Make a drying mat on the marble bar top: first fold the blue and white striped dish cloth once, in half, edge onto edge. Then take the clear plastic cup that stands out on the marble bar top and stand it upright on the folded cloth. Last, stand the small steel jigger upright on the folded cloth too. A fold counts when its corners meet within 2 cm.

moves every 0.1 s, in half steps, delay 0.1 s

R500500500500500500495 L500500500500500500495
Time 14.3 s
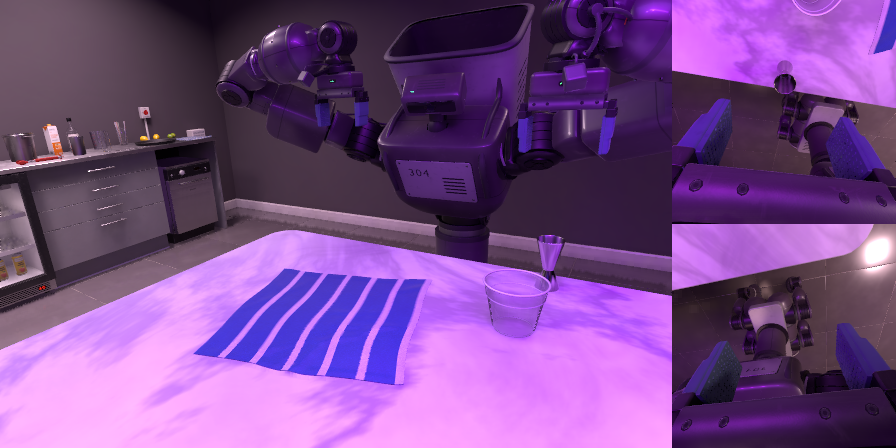C516 R505518499500600499419500558094e436490550 L585525409500600500419499559094e668503418

R493508492500506500500 L493506504500506500500
R485520479500514500486 L479516510500514500486
R473536460500526500500 L461528516500524500500
R464548446500534500490 L446540520500534500490
R458556439500540500500e491524484 L442544524500540500500
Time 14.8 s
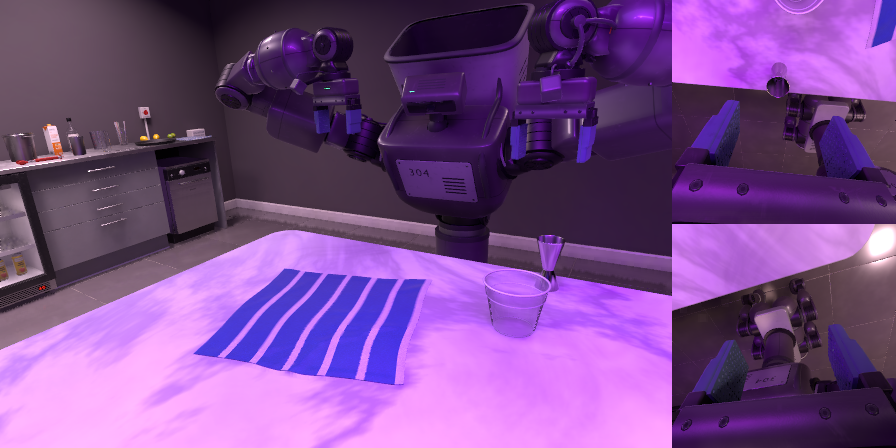C516 R501522494500600500426500568073e436492549 L579529411500600500427500568073e665502416

R456558437500540500491e493522482 L438546527500542500491
R456558437498542501500e494522478 L438546527500542500500
R458558436498542501492e495522476 L437548525500542500492
R458562436500542500500 L440550525501542502500
R459560440500542500492 L441550527501542502492
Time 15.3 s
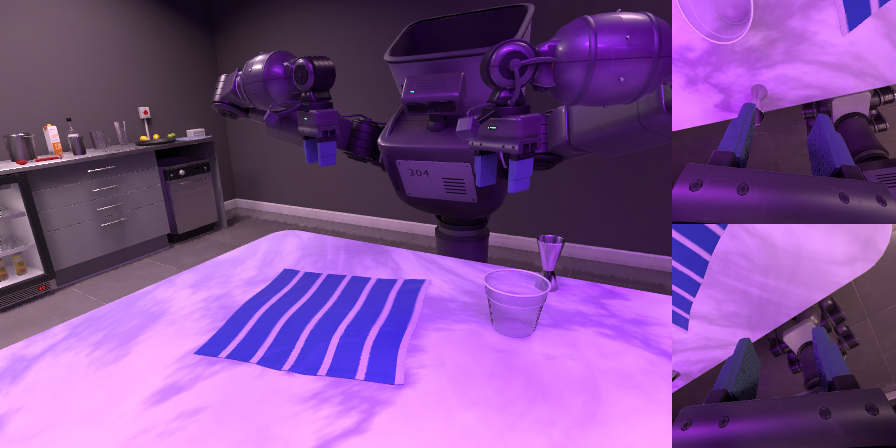C516 R491537478500600500455500589053e433498543 L564541417500600500456500590053e652499409

R460564442498542501500 L444552524500540500500
R460566442498542501494 L443554523500540500494
R463568445500542500500e498524470 L446558523500542500500e434506478
R466568448500542500496e499522472 L450560522500542500496e435508480
R467570449498542501500 L452564521498542501500e439512481
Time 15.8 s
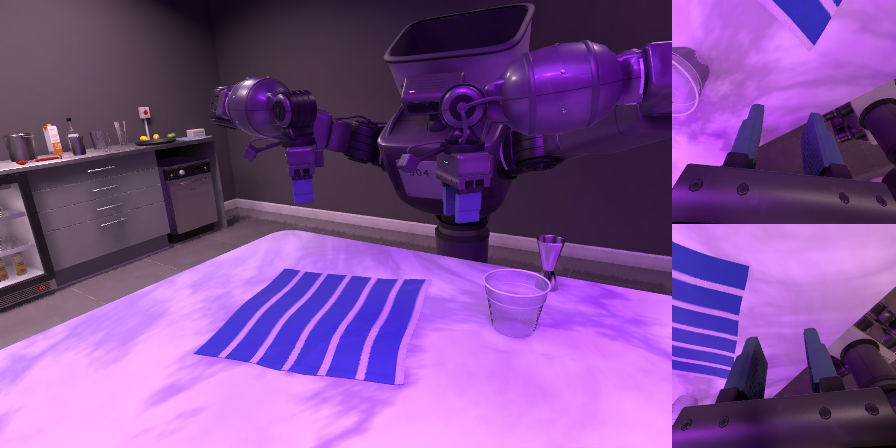C516 R481553464500600500490500600035e432505536 L550554423501600500490500600035e635500403

R468576454498542501497 L455568518501540502497
R472578458498540501500 L459574517501540502500
R474578464500538500500 L465574514500538500500
R481566472498532501500 L474564512500534500500
R487550482498524501500 L481548509500524500500
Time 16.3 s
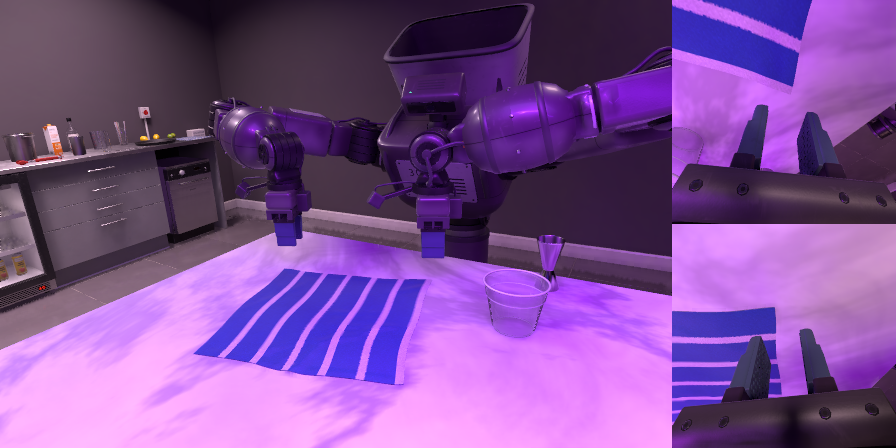C516 R474572453500600500525500597032e432513528 L540572428501600500525500597032e620506399

R495530491500514500500 L491528505500514503500
R499512496500506500500 L497512503
hold
hold
hold
R500508500 L500510500
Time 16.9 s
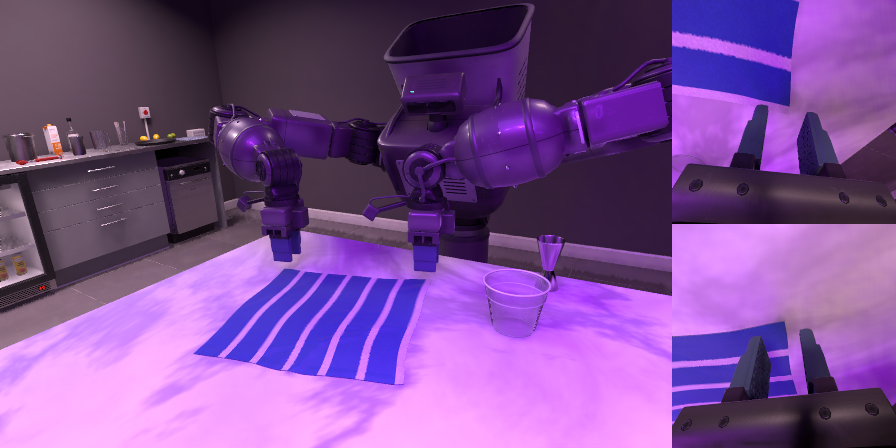C516 R472577451500600500533500594032e432516526 L538577428500600500533500594032e616509397

R500520497 L499524498
R502530496 L499536498
R502530496 L497538497
R500524497 L499530498
R500520500 L498524501
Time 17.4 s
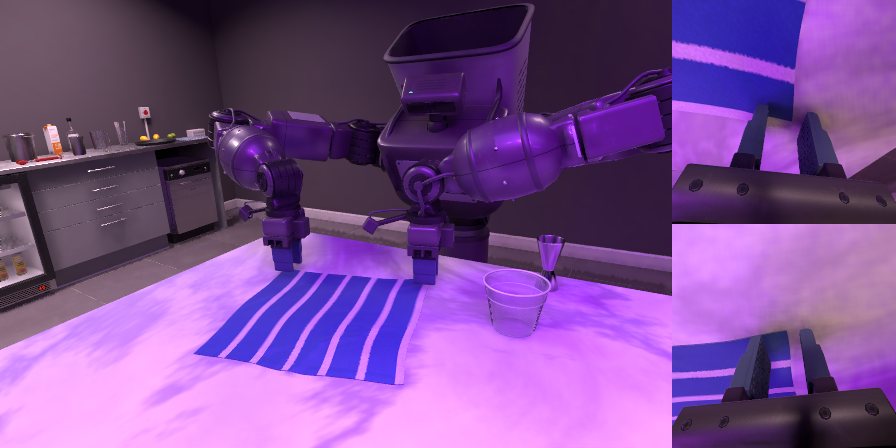C516 R473582450500600500533500594032e432519525 L537584428500600500533500594032e615513396

R500516500 L498518501
R500514500 L500516500
R499512498 L500514500
L500514500503500497500
hold
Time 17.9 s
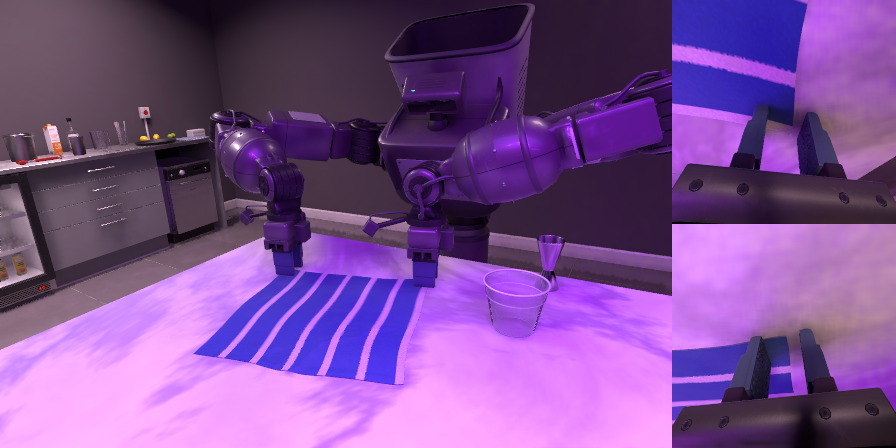C516 R473584450500600499533501594032e432520524 L537585428499600499533502594032e614513396

hold
R499510498502500499493 L500512500503502497493
R499508498 L500510500
R499506498503500500486 L500506500504500499486
L500504500503500500500
R500504503503500500493 L501504502502500499490
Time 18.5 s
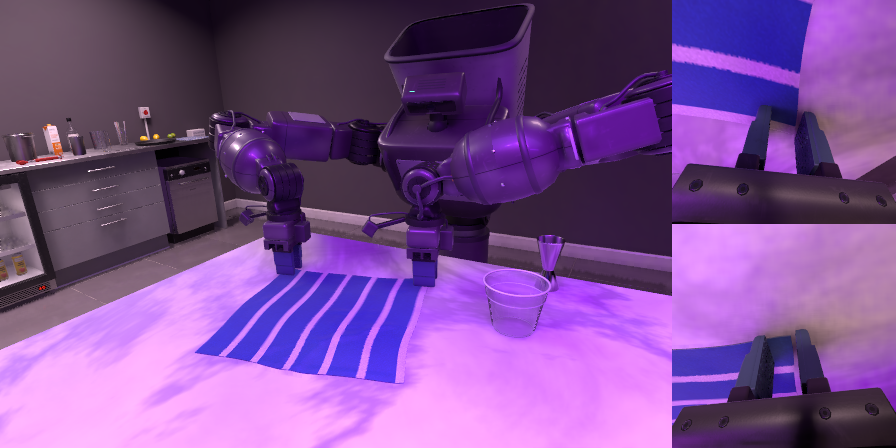C516 R473584449500600499533501594018e432521524 L537584428500600499533501594020e614514396

hold
R500504503502500499494 L500504500502500499495
R498504501502500499494 L501504502502500499495
hold
R498506501 L500506500
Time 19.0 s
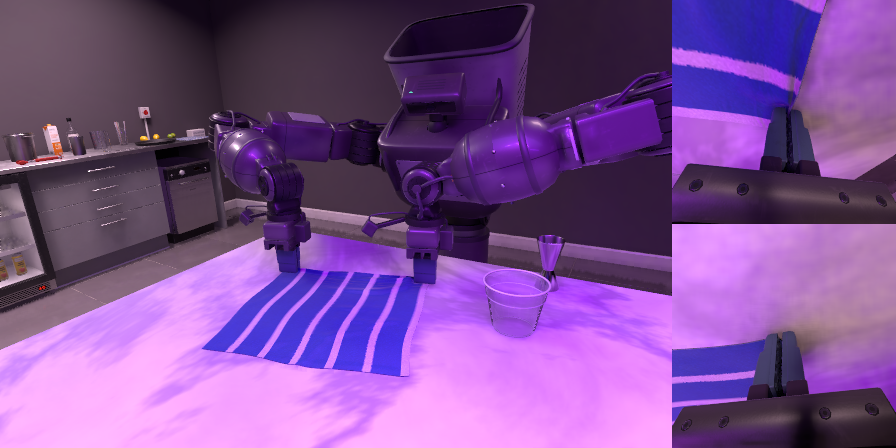C516 R473584450500600499533501594003e432521524 L537584428500600499533501594002e614514396

hold
hold
R492486488 L497486487
R488464474 L492464472
R481436450498500501500 L485438449
R480420438497500503500 L482422439
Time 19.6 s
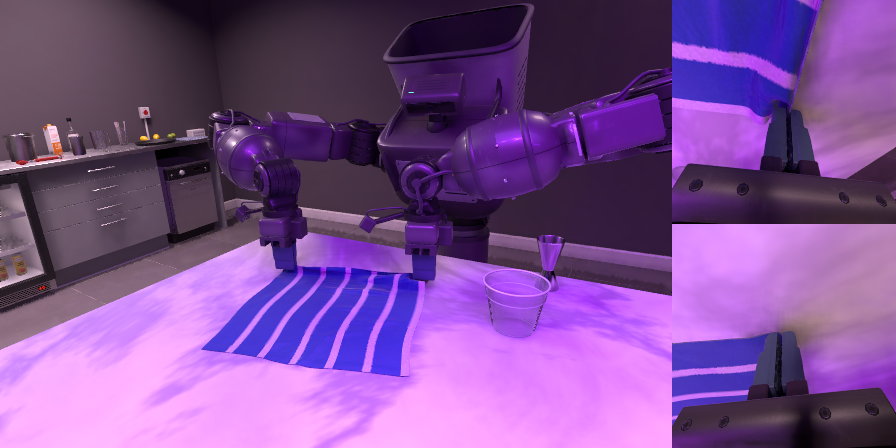C516 R471579446500600499533500594003e432520523 L536580425500600500533500594002e615513396

R476416426495500504500 L477416427e511468509
R473420423494500502500 L476420423e502472509
R471426417493500504500 L473426417e495478507
R468434411491500505500 L472434413e485486505
R466462403491500505500 L470462401e476498500
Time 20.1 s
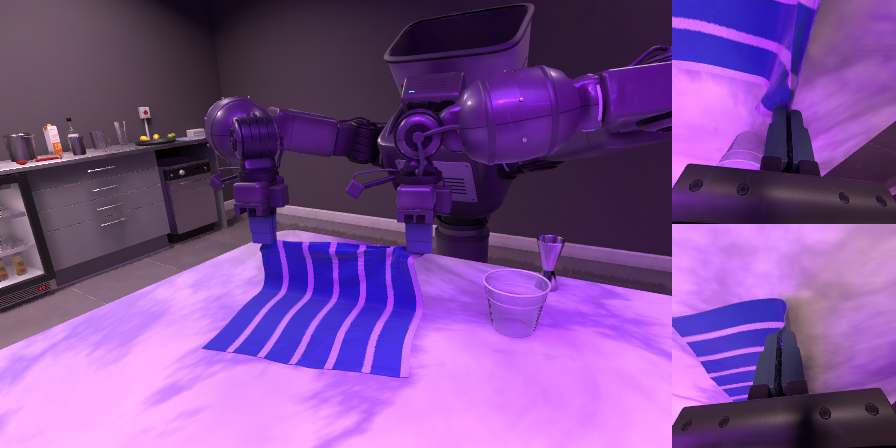C516 R465558427498600494533506594003e438513514 L530559406500600500533500594002e616506398

R461496396491500505500 L468494396e468512496
R462536398491500505500 L468534398e461528491
R466558405491500505500 L471558406e458536491
R471572417493500504500 L476574417e458542491
R471572427493500504500 L477574425
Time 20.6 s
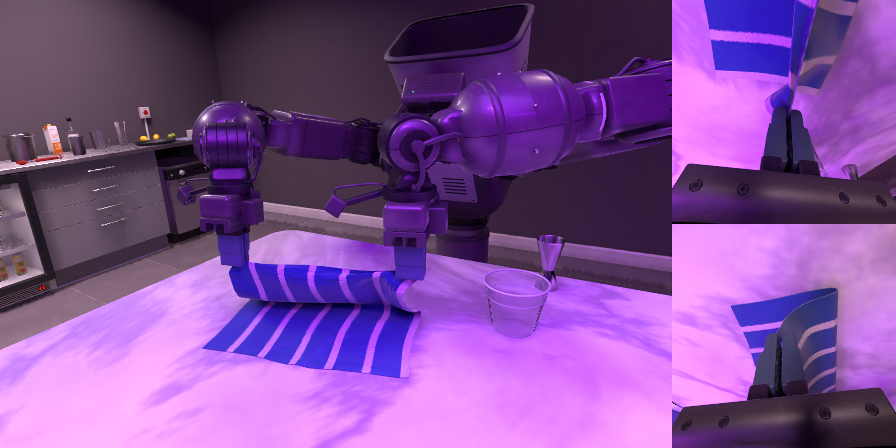C516 R457562403495599487533514594003e449517497 L522562382500600501533499594002e608509398

R477562443 L484564442
R483544462495500504500 L490544461
R491522481 L496522480
L499510493499500498495
L500506500
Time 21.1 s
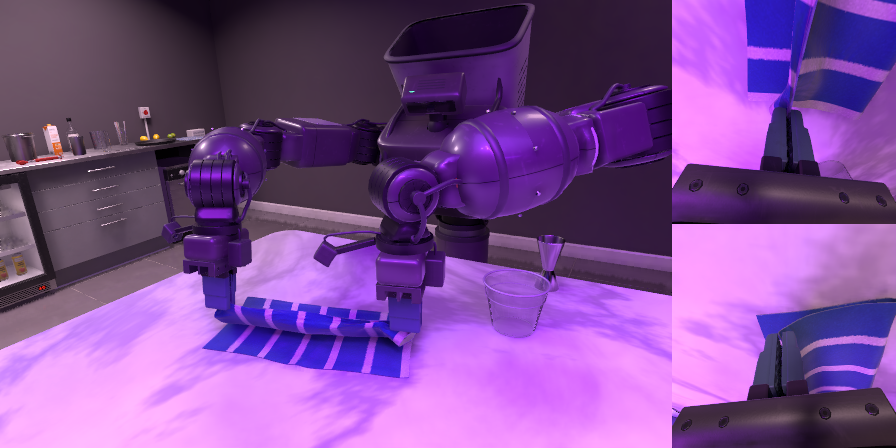C516 R453572392493598484532517593003e457525486 L518572371500600500533500594002e601517396

hold
hold
R497504503
hold
hold
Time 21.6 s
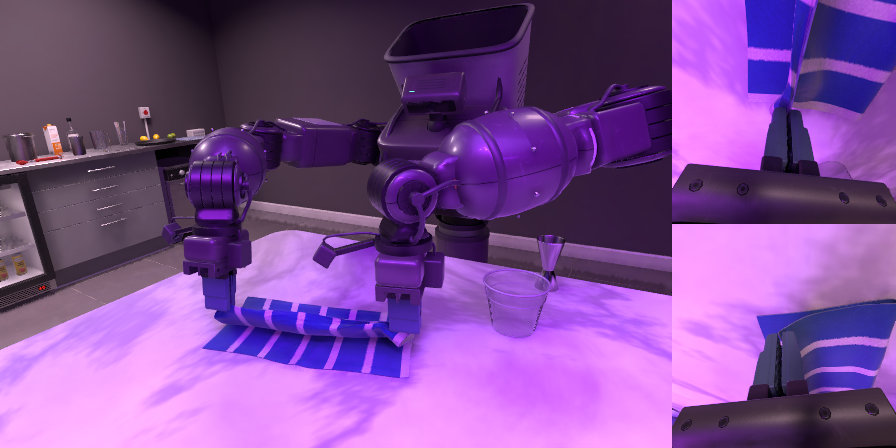C516 R453572392493598484532518593003e457525486 L518573372500600500533500594002e601517396

hold
R491520484 L497520484
R487536469 L492536470
R487550469 L493550467
R489546481500500500515 L496546477500500500516
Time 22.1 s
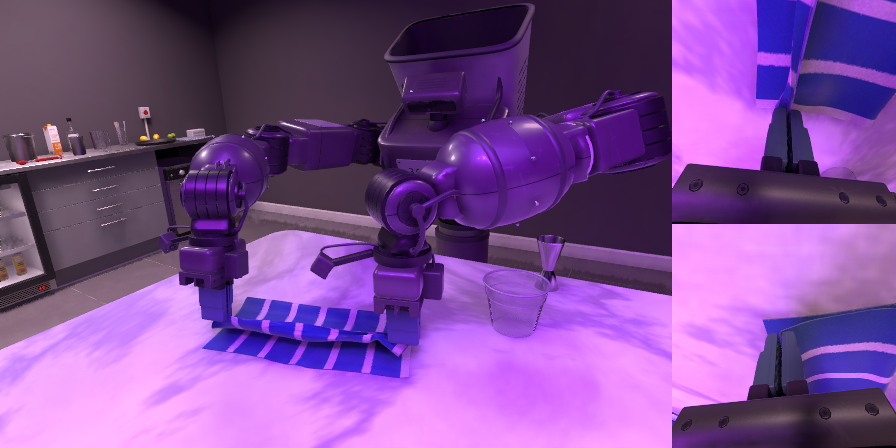C516 R452576388494598484532517593003e461528483 L517577368500600501533499594002e599519397

R492524494 L499524493
L502508499497500500500
hold
hold
hold
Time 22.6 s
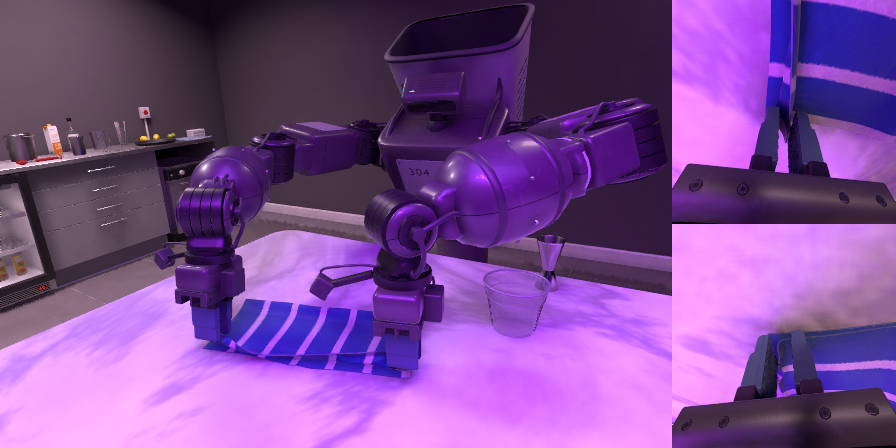C516 R451581387494598484532517593018e464532480 L517581366500600500533500594018e597523396

R502496499500500500507 L500496500500500500506
R500474497 L500476497
R498450494500500500511 L500456494500500500524e500474503
R494420500 L513430500e517460504
R491402513500502500510 L532416509500500500540e537454503
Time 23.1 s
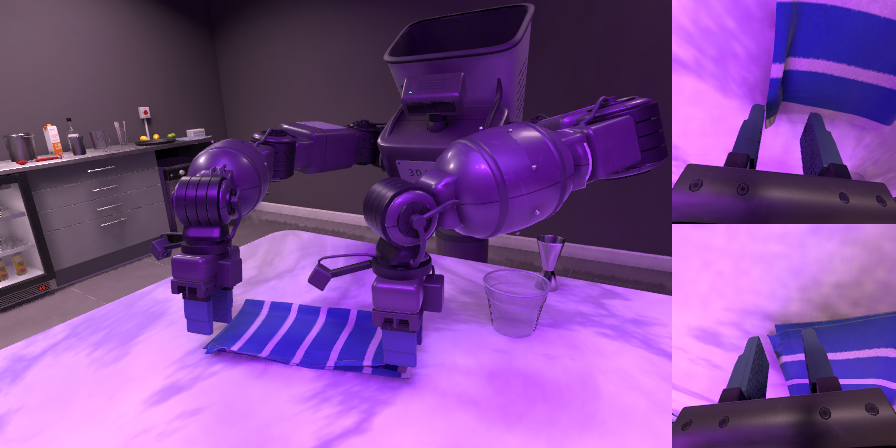C516 R451575386494598484532518593036e465530479 L517576365500600500533500594045e597521396

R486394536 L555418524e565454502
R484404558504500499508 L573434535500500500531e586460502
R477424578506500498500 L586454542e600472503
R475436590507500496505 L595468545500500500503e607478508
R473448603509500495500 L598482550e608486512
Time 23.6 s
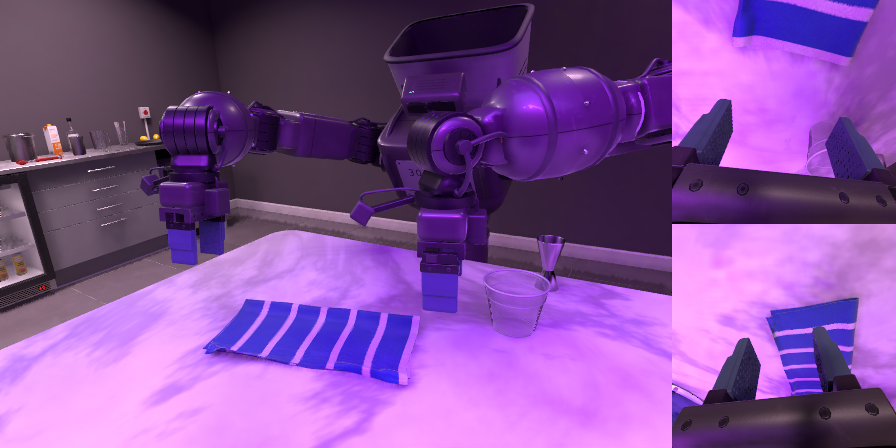C516 R446552398494599486533515593059e456517489 L533559372500600499533501594094e614510397

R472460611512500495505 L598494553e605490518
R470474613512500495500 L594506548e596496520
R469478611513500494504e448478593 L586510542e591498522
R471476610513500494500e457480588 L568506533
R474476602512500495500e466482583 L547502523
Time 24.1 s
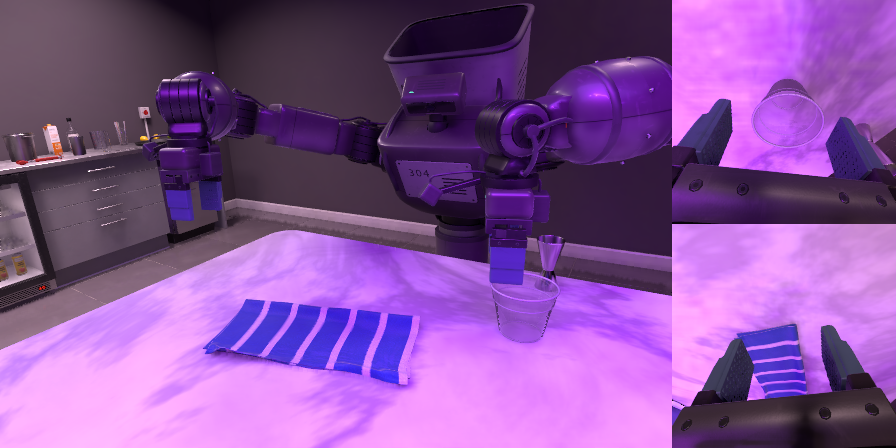C516 R439543426498600495533506594068e440509512 L556559384500600499533501594094e639508401

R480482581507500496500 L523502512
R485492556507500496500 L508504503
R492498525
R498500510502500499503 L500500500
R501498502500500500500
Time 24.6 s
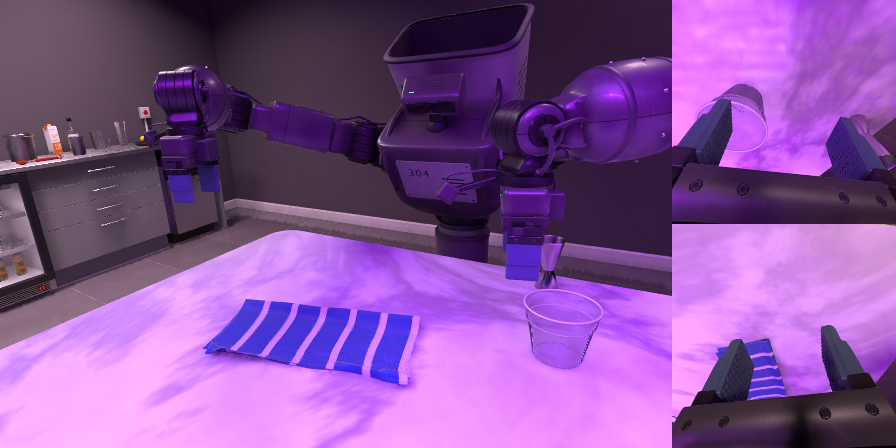C516 R436540440500600500533500594068e435507526 L561559386500600499533500594094e646508403

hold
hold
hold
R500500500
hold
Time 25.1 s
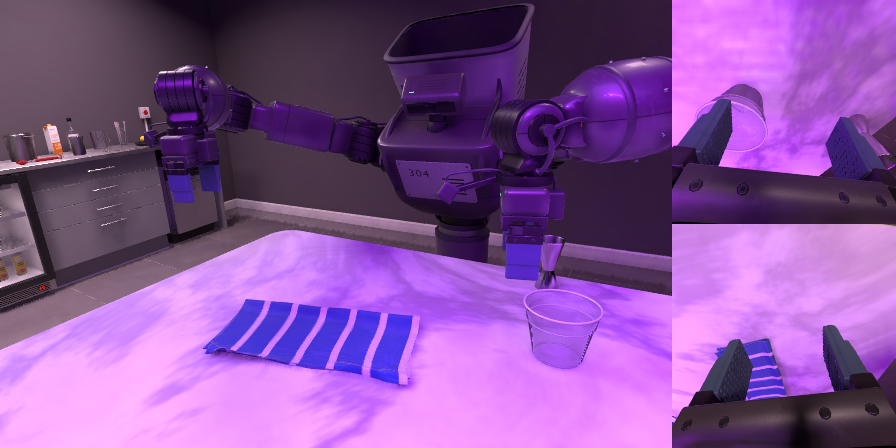C516 R436540441500600500533500594071e435507526 L561559386500600499533500594094e646508403

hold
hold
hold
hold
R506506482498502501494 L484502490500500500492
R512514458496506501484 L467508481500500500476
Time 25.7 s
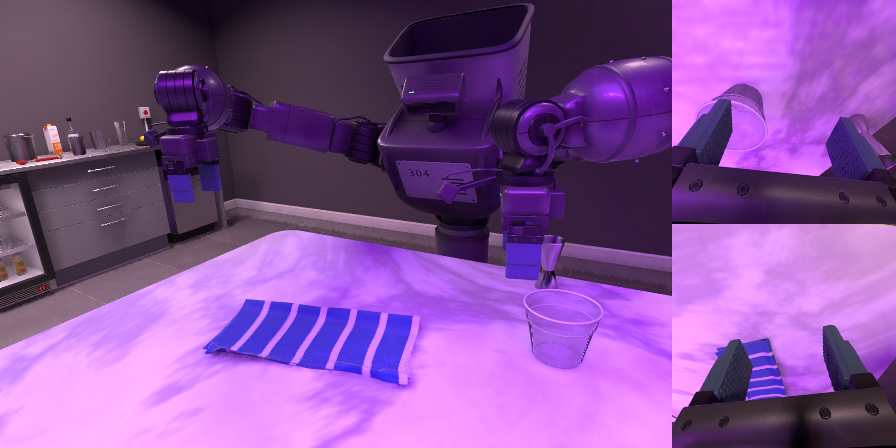C516 R436540441500600500533500594071e435507526 L561559386500600499533501594094e646508404

R518528429496508501500 L446514468
R521534414494510502473 L435518458500500500460
R525534404493510504500 L427516455
R527534403491510502483 L425516453500498500475e419508483
R527538403491510502500 L424518455e417508487
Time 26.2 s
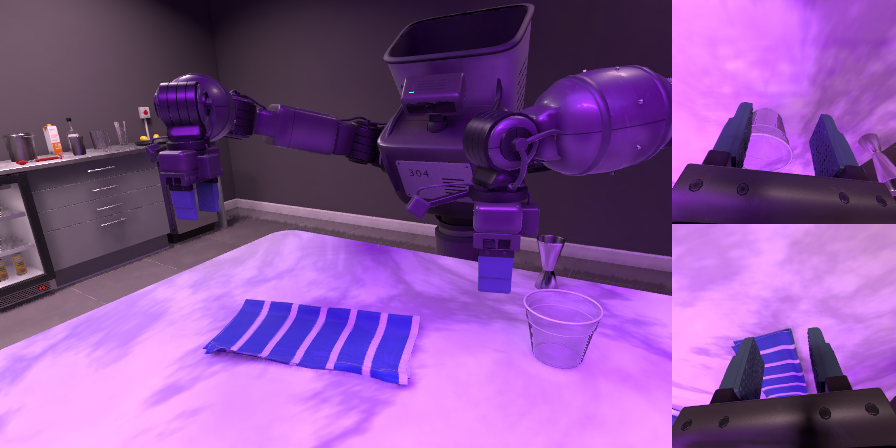C516 R440546424499600496539504592044e440510512 L548562378500600500533500594054e632510399

R525544404491510502494 L427522455500498500490e417512490
R524552408493510504500 L429526458e418520491
R524558411493510504497 L432528458500498500496e421522494
R523564417494510502500 L436532460e424526497
R520568422494508502500 L442534463e426528500
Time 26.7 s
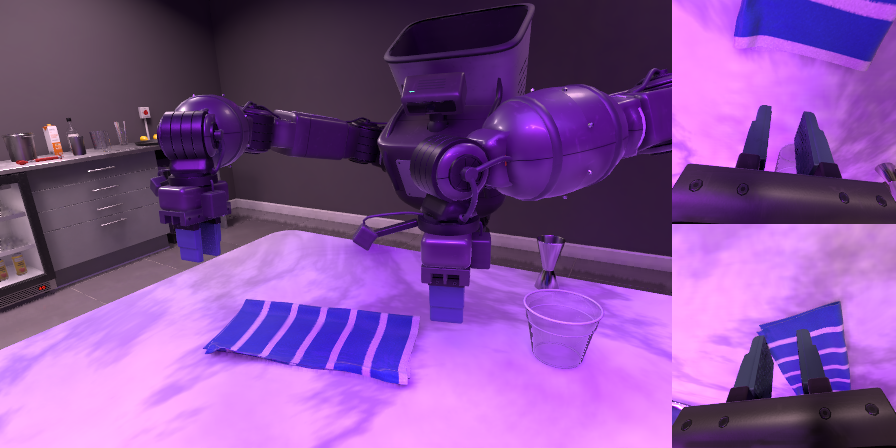C516 R446557400496599490547510588026e454518491 L529567367500600501532499595026e611514396

R518570429494506502500 L447534466e433528502
R516568439494504502500 L452532472e440526504
R512556455496504501500 L466526479e454522505
R508536469e577532457 L477518486e470514505
R507512486e550516475 L492506494
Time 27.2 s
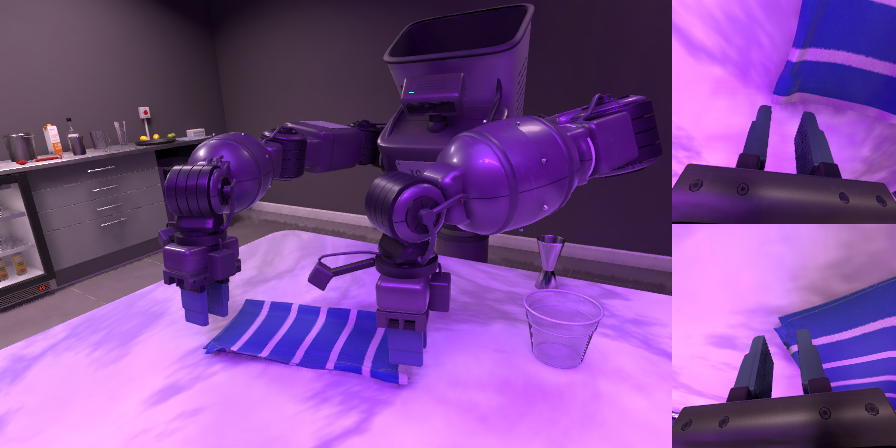C516 R451574384495599487552514584026e473530474 L516575360500600501532499595026e595521397

Re522510489
L499506498
hold
hold
hold
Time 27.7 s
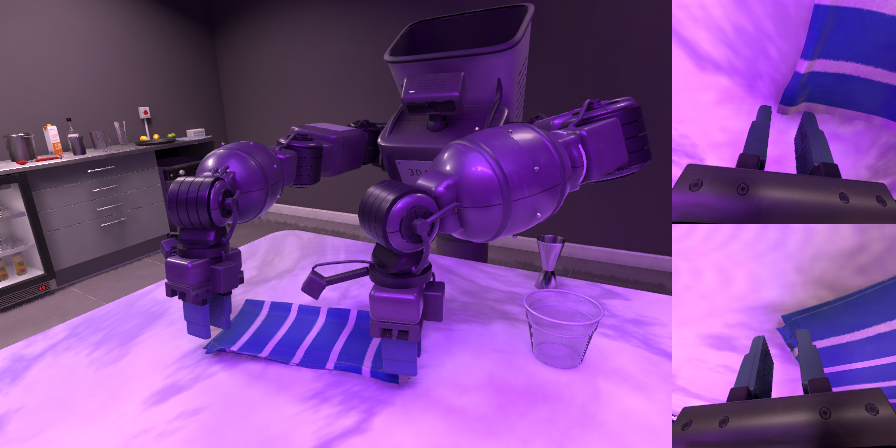C516 R451576382495599486552514584026e480532471 L515577359500600500532500595026e593522397

hold
R497502500 L500500500
hold
hold
hold
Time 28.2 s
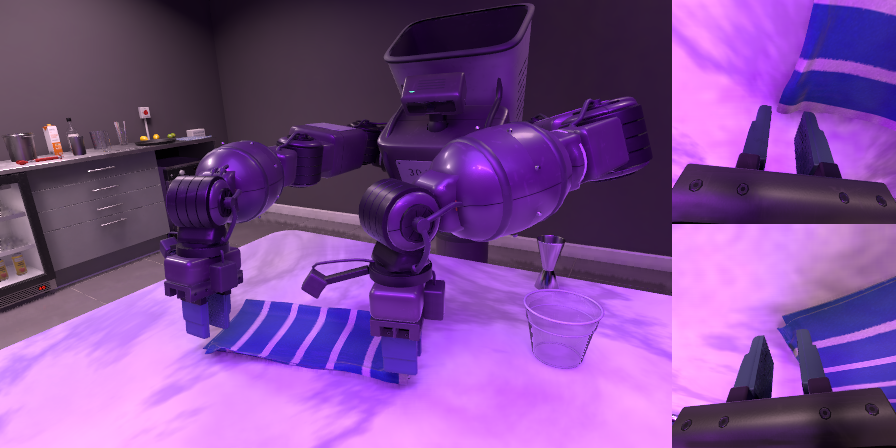C516 R451575382495599486552515584026e480532471 L515576359500600500532500595026e593521397

hold
hold
R505506496498496501500 L498506501
R512514490497490503500 L498516501
R517526486497486503500 L497528503
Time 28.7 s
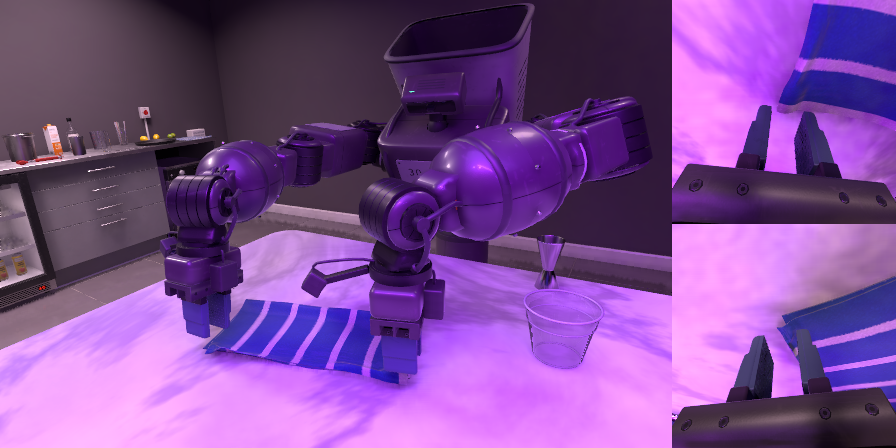C516 R451576382495599486551515584026e480532471 L515576359500600500532500595026e593521397

R518532484498486504500 L498536501
R514528488498490504500 L498532501
R506520495 L500524503
R503516497 L500516500
R502512499 L502514499
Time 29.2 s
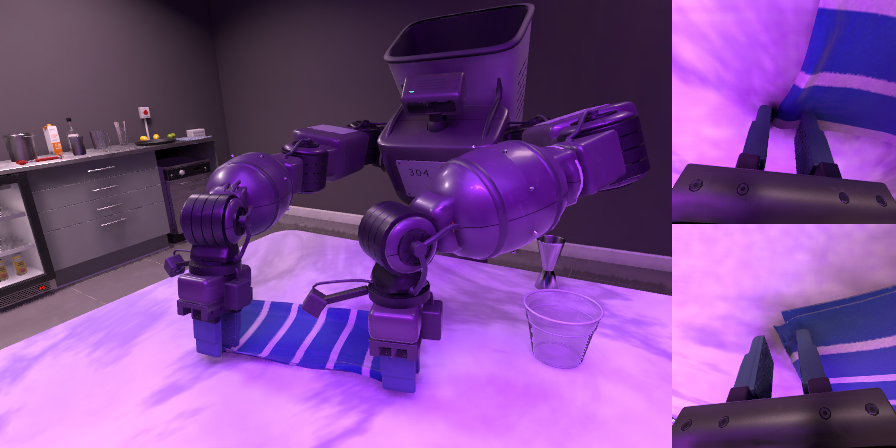C516 R455582379493598483543518588026e483536470 L515583359500600500531500595026e592525397

R502508499 L502510499
hold
hold
R500508497500500500493 L500510500500500500493
L500508500
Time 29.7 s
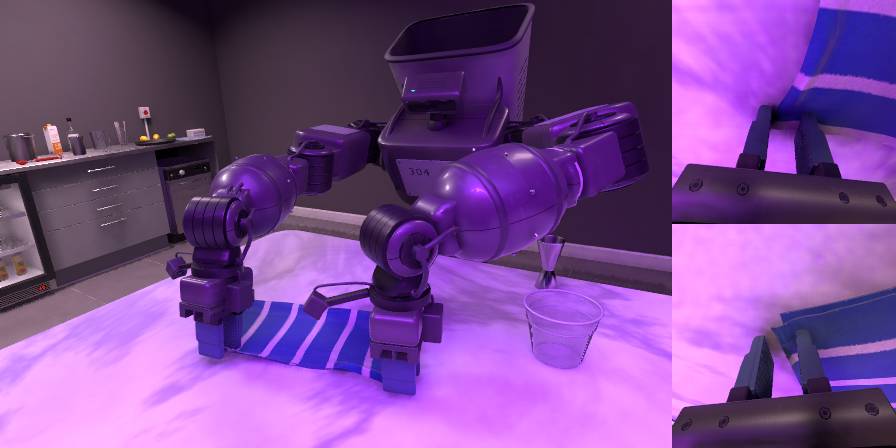C516 R455583379493598483543518588026e485537469 L515584359500600500531500595026e592526397

R497506497500500500486 L502508499499502498490
L502506499499502498490
R499504498499500498474 L502504499499500498490
L500502497500498500492
L500502497499500498492
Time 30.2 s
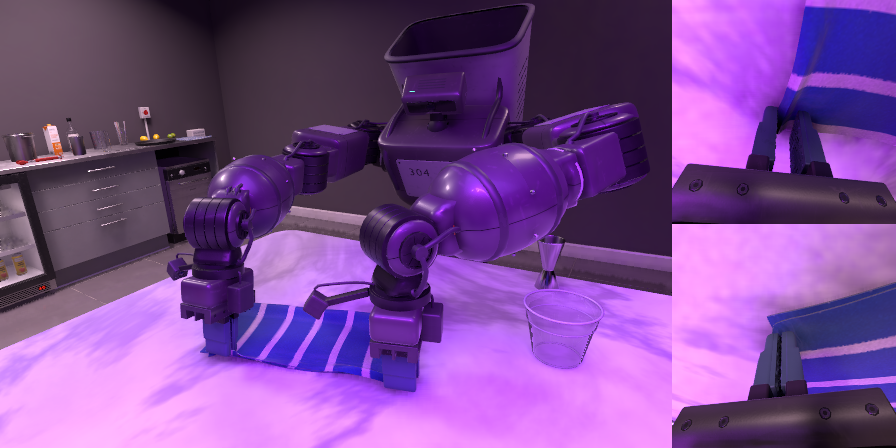C516 R455583379494598483543518588002e482537470 L515584360500600500532500595016e592526397

L500502497499500498492
R499500498 L500502497499500498495
L499502498500500500500
hold
hold
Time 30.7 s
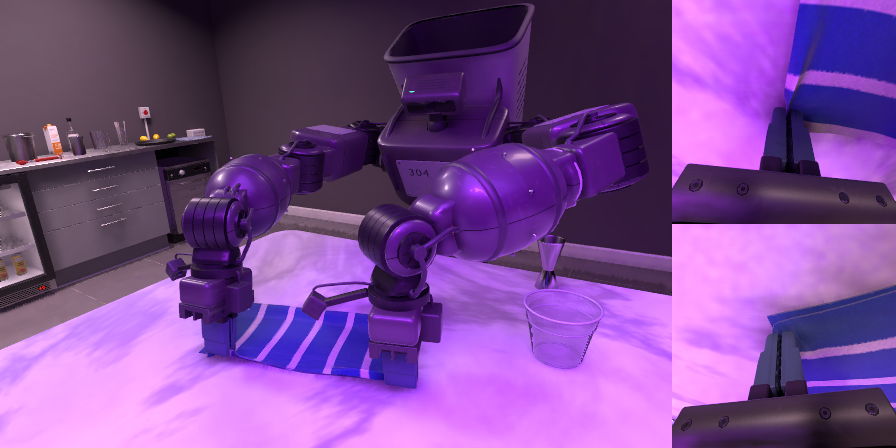C516 R455583379494598483543518588002e480536471 L515584359500600500532500595003e592526397

hold
R501490510 L505490509
R503478521 L508476522
R503464537 L512462535
R508460546 L514458544
R510468542 L514468538
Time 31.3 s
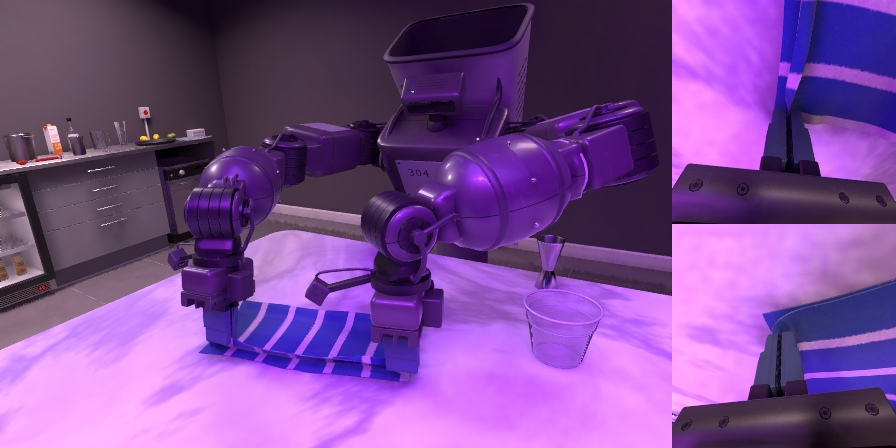C516 R456579383493598483543518588002e469531477 L516579363500600500532500595003e596523396

R506478532 L509480529
R503490516 L505492515
L503496503500500500500
hold
L500500500
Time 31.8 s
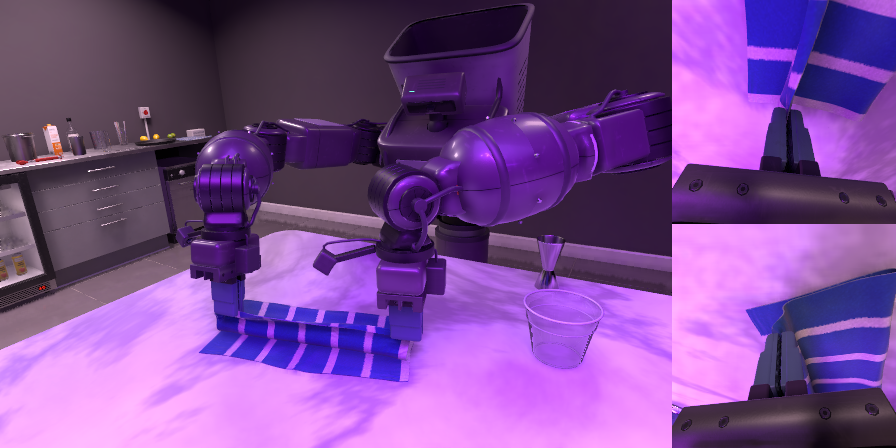C516 R457573389494598483543518588002e460526484 L518574369500600500532500595003e600519396

hold
R498502501
hold
L500504497
hold
hold
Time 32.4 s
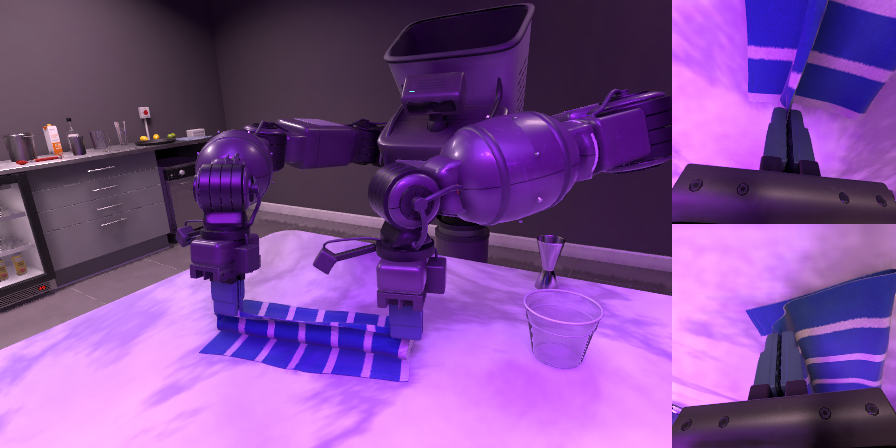C516 R457573389494598483543518588002e460526484 L518574369500600500532500595003e600519396

hold
hold
R505484515 L506484516
R511466531 L513466536e523472502
R516442552 L520442560e535458504
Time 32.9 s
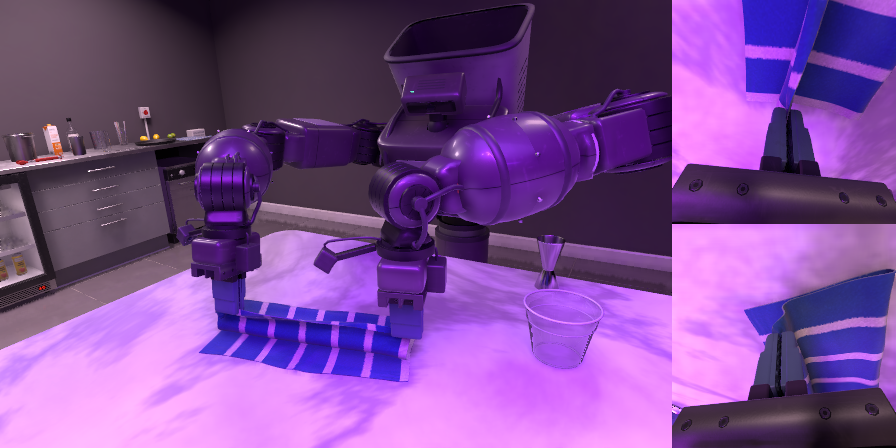C516 R458572391494598483543518588002e459526485 L519573371500600500532500595003e601519396

R522432565 L524430574e543454507
R526432576 L528432584e543458507
R528438581 L528438587503500500500e542462509
R525450578 L525450578
R521466561 L521464561
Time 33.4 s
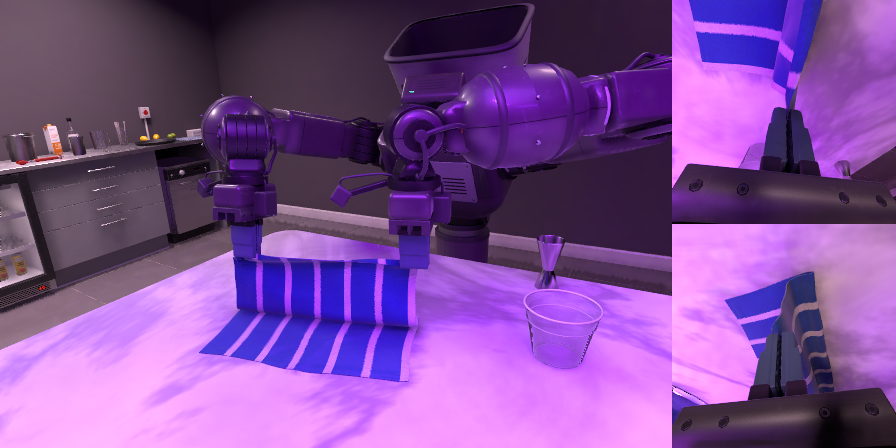C516 R463556408493598483543519588002e447515499 L525557390500600500532500595003e611508398

R508500522 L508500522
R493532480 L493532480
R481560448 L481562445
R477572430 L477574430
R474576424 L476576423e461538491
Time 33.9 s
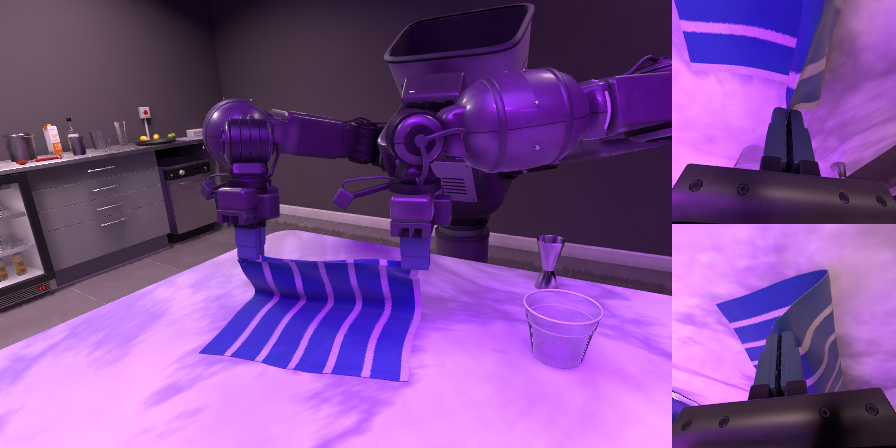C516 R463561407494598484543517588002e446515501 L525562389500600501532499595003e612509397

R473576420 L475574422
R473570423 L475570422
R474560424 L476562426
R479544439 L482546439
R485530455500500503500 L486532456
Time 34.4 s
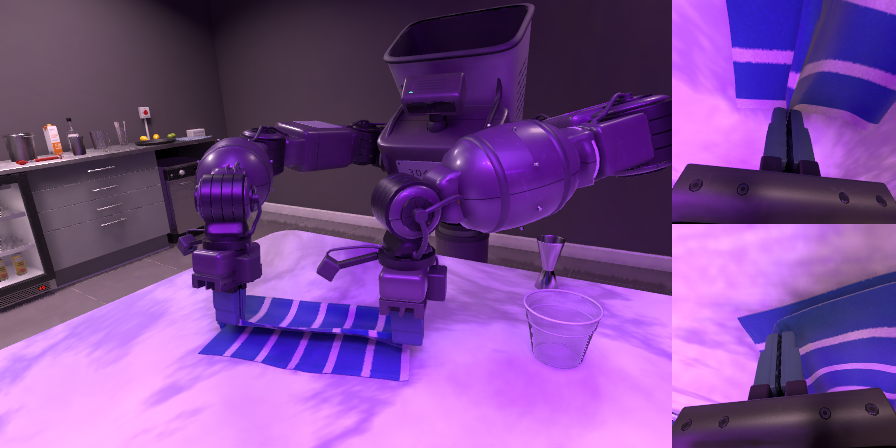C516 R457578388494598484543517588002e459529484 L518578370500600501532499595003e602520396

R491516474 L492518475
hold
hold
R498500501
hold
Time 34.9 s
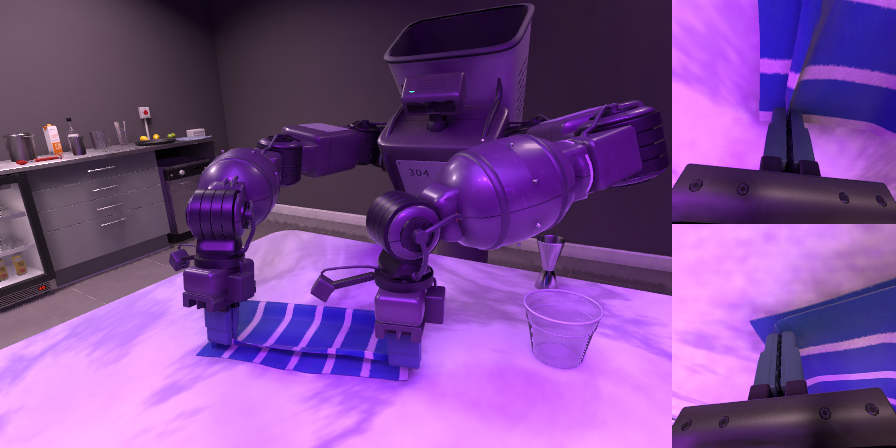C516 R455581383493598483543518588002e469533477 L517581366499600501532499595003e598524396

hold
hold
R500500500
hold
hold
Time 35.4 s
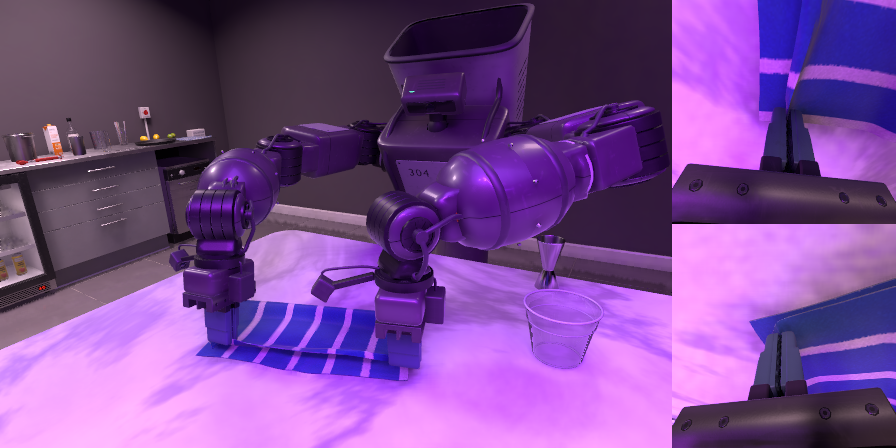C516 R455581383493598483543518588002e469533477 L517581366499600501532500595003e598524396

R499502498
hold
hold
R496500498 L497502500
R493502495500500500516 L494502500499500498515
